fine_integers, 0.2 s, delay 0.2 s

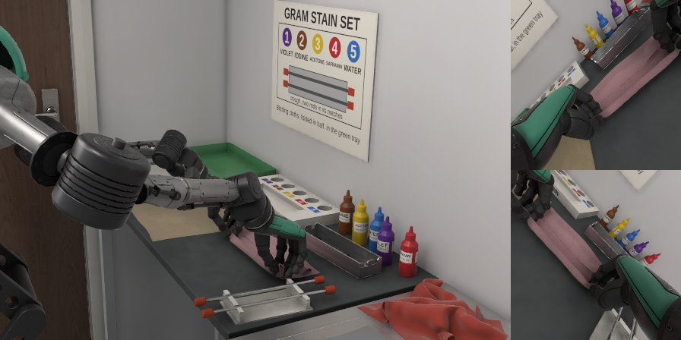R 528 -237 870, 6 2 -100, 95 32 6, 0, tips 17 47 121, 23 58 126, 4 56 125, -12 52 122, -28 54 109. L 520 -35 868, 7 0 -100, -99 13 -7, 0, tips 19 -46 120, 22 -60 125, 5 -58 125, -12 -53 122, -28 -55 109. Base. Camera -12 -1218 1422, 43 85 -31, 90 -45 1
52769,-23744,86965,18146,25202,752,0,1698,4662,12072,2287,5800,12556,391,5590,12480,-1223,5173,12202,-2755,5366,10946,52050,-3529,86816,-20402,23165,-701,0,1853,-4616,12048,2250,-5983,12544,455,-5768,12495,-1230,-5257,12190,-2770,-5506,10912,0,0,0

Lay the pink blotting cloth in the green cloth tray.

53756,-23588,90096,18138,25197,770,0,1912,6910,10851,1967,3860,11726,432,4800,12100,-1223,5072,12202,-2755,5265,10945,53127,-3589,89849,-20403,23161,-720,0,1950,-6820,10836,1943,-4012,11727,475,-4850,12076,-1231,-5237,12189,-2765,-5501,10913,14,-7,3
